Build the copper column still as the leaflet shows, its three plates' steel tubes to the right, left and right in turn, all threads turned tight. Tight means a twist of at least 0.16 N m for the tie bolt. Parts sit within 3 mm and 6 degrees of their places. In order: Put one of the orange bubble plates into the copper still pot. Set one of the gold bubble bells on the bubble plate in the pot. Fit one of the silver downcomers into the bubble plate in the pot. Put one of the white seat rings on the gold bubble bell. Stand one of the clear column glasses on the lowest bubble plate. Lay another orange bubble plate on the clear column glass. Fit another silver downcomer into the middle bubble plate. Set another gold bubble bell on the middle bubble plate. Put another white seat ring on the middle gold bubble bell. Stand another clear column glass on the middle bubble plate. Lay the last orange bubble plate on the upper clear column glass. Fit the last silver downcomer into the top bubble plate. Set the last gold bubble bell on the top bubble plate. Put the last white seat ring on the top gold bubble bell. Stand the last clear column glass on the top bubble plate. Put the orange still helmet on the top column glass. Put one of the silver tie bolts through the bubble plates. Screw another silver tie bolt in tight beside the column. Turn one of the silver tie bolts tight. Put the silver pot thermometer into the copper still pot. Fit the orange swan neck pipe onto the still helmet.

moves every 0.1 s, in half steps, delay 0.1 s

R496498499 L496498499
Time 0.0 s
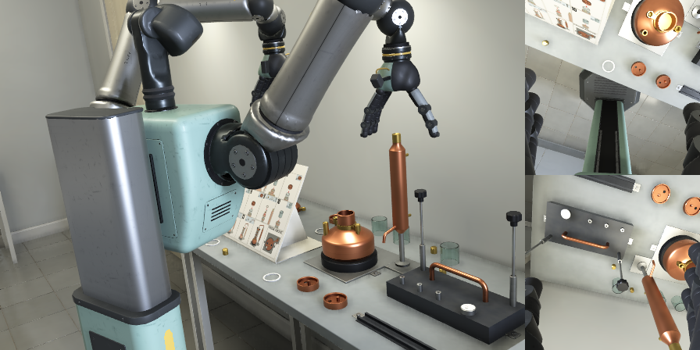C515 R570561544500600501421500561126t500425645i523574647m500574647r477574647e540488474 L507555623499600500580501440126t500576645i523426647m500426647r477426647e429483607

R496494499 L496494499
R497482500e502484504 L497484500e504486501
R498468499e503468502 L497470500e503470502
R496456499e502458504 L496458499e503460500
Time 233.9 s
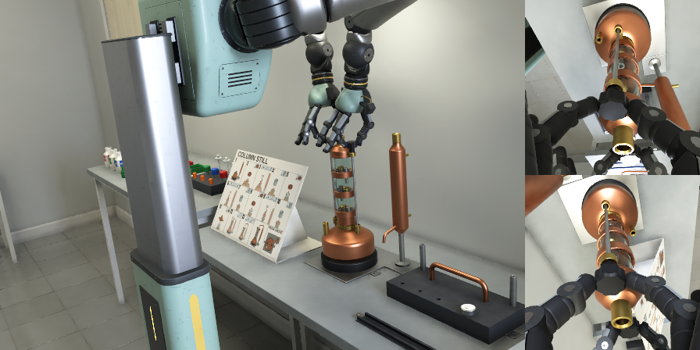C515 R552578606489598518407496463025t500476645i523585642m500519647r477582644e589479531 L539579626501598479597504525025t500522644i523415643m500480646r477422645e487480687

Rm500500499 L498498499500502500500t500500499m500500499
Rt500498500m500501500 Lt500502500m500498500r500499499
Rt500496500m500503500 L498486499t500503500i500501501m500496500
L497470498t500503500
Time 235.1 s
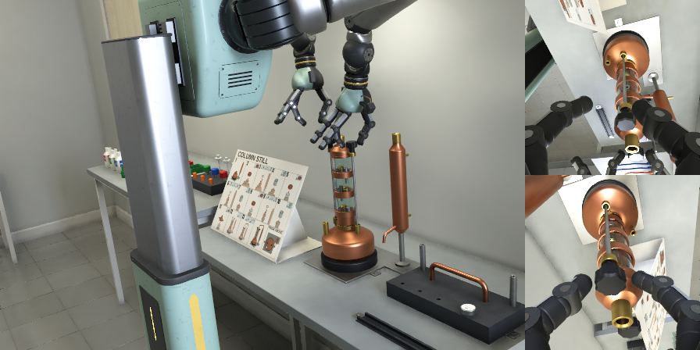C515 R552578606489598518407496463035t500472645i523599632m500525647r477600632e589479531 L527568645502598482597503524035t500527644i523401632m500474646r477399631e466473695

Ri500502499 L438496610518500502500r500496496e425496513
L442502610518500502500r500496496e431504510
L451508597515500503500r500496496e445510507
L458512582512500503500r500498498
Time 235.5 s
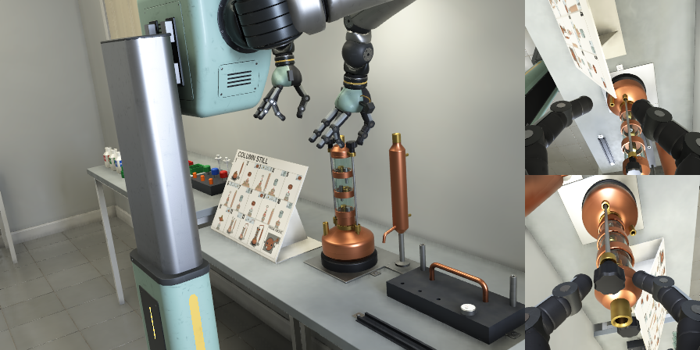C515 R552578606489598518407496463036t500472645i523603629m500526647r477602630e589479531 L513567670501600494597500524035t500527644i523398629m500474646r477401632e447473699

L469510561509500501500
L478506541
L488502518r500498498
hold
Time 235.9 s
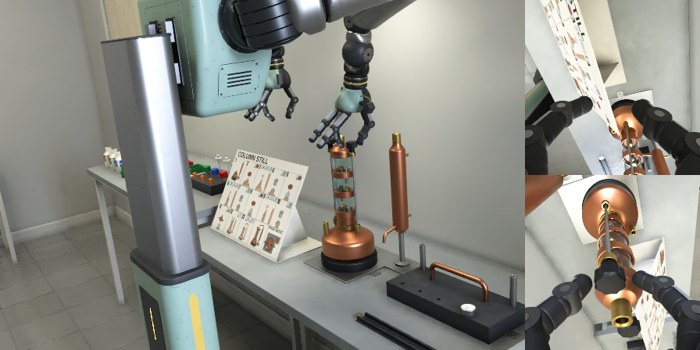C515 R552578606489598518407496464036t500472645i523603629m500526647r477602630e589479531 L506570685500600500597500524035t500527644i523398629m500474646r477402633e438476700

hold
Lr500495495
hold
hold
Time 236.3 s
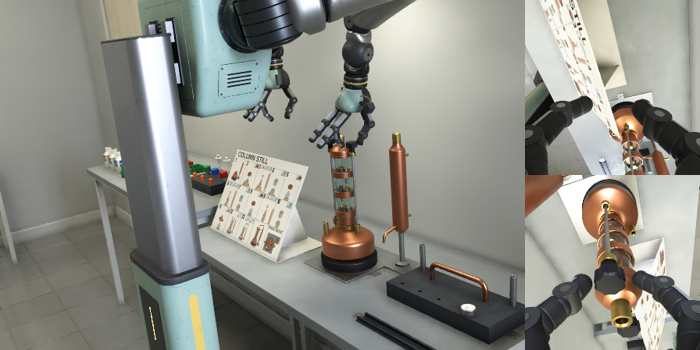C515 R552578606489598518407496463036t500472645i523603629m500526647r477602630e590479531 L506570685500600500597500524035t500527644i523398629m500474646r477403634e437476700

R501498496
L501498496
hold
R499500497
hold
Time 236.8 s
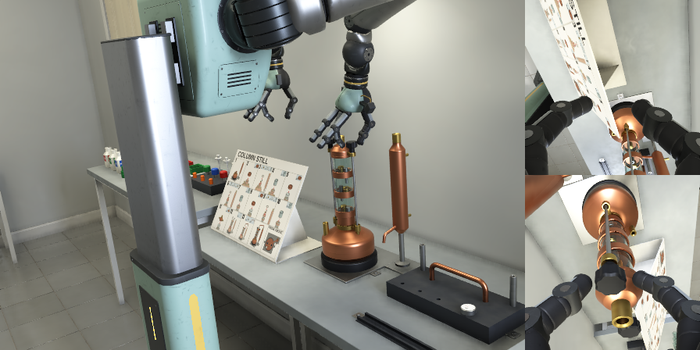C515 R552578606489598518407496463036t500472645i523603629m500526647r477602630e590479531 L506570685500600500597500524035t500527644i523398629m500474646r477402633e438476700

Rt500499500m500501500
Rt500489503m500511502
Rt500472505m500528504
Rt500460502m500538501
Rt500463498m500537497
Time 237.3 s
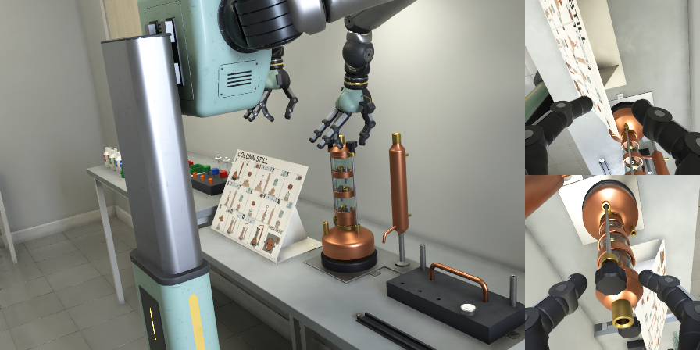C515 R552578606489598518407496464056t500463648i523603629m500537650r477602630e590479531 L506570685500600500597500524035t500527644i523398629m500474646r477402633e438476700

Rt500476496
Rt500485495
hold
Rt500496498
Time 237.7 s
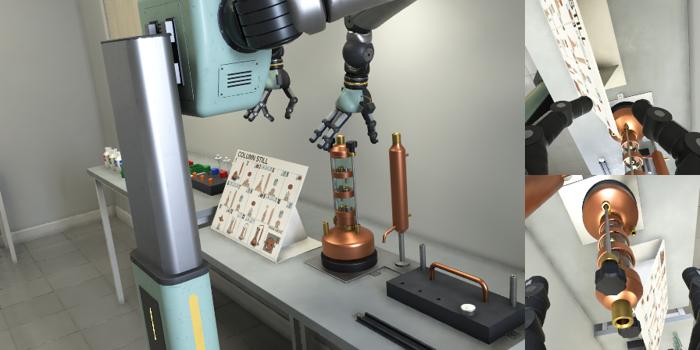C515 R552578606489598518407496463126t500428647i523603629m500573647r477602630e590479531 L506570685500600500597500524035t500527644i523398629m500474646r477402633e438476700

R499494494t500501499m500498500
R499482487t500506500m500494500
R500478471t500509500m500491500
R502492446500502500500t500510500m500490500
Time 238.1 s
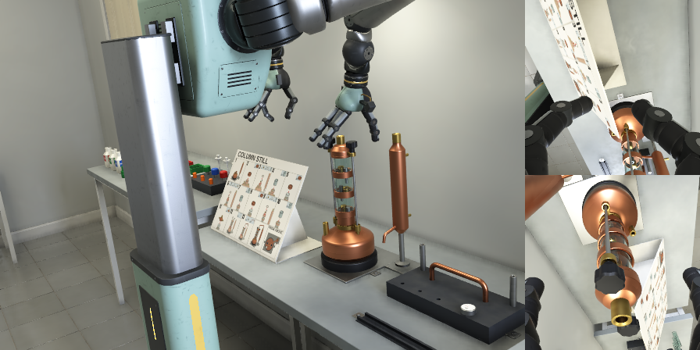C515 R552577605489598518407496464125t500428645i523603629m500571647r477602630e590478530 L506570685500600500597500524035t500527644i523398629m500474646r477402633e438476700

R505516427500506500500t500510499m500490499
R512548417503514499500t500508499m500490499
R515578414503526499500t500506500m500490500e508550422
R518594426502536501500t500506500m500489500
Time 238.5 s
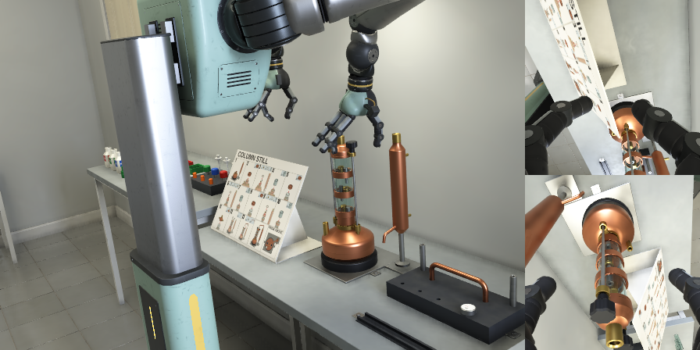C515 R554580591491598519405497469100t500439645i523603629m500557647r477602630e591482516 L506570685500600500597500524035t500527644i523398629m500474646r477402633e438476700

R522600433503544499500t500507500m500489499
R524604437504550498500t500508500m500488495
R526604438504550498500t500508500m500489490
R531602439504550498500t500508500m500489487
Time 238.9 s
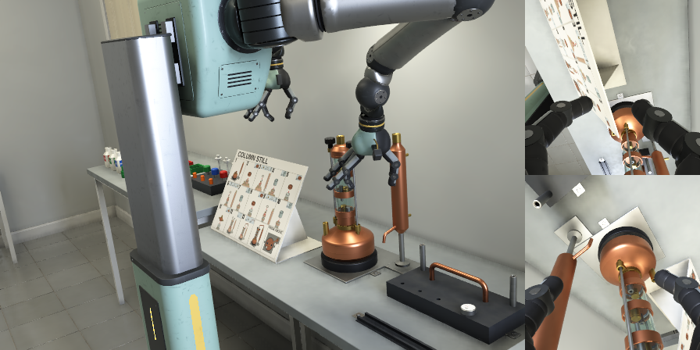C515 R559602576498597523400498500080t500446645i523603629m500544645r477602630e591497501 L506570685500600500597500524035t500527644i523398629m500474646r477402633e438476700

R534598437504550498500t500509497m500490489e472568429
R538596431504550498500t500509493m500496493
R543588428504550498500t500509490m500497497
R549578425504548498500t500509488e465538441
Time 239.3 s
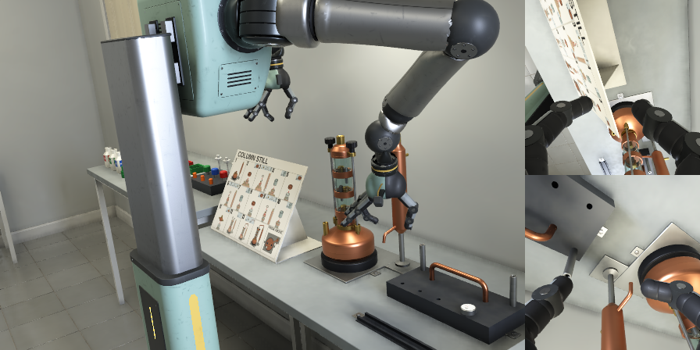C515 R567625562508597524407499538057t500456643i523603629m500531631r477602630e585512486 L506570685500600500597500524035t500527644i523398629m500474646r477402633e438476700

R555572416502550497500t500509489e464530438
R558558411502548497500t500507497m500497500e467516448
R561548406502544497500t500503504i500498502m500489497r500497502e474504456
R563538405502534497500t500496503i500500499m500499500r500501499e476496460
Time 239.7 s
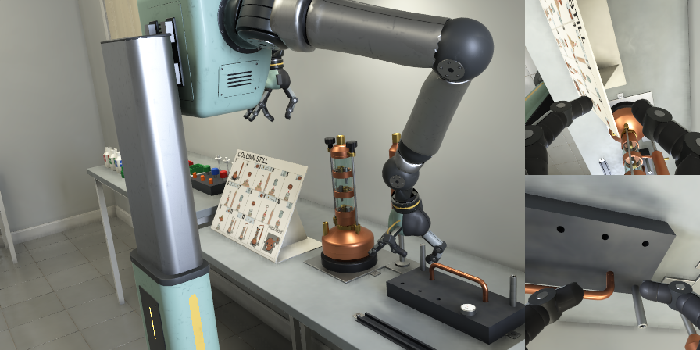C515 R579641543518596520427499569044t500467630i523603629m500529630r477602630e578518473 L506570685500600500597500524035t500527644i523398629m500474646r477402633e438476700

R559530410501522498500t500500497m500502501e480492468
R555522419501512498500t500502495r500502498
R542516439i500502498
R526514457i500502498
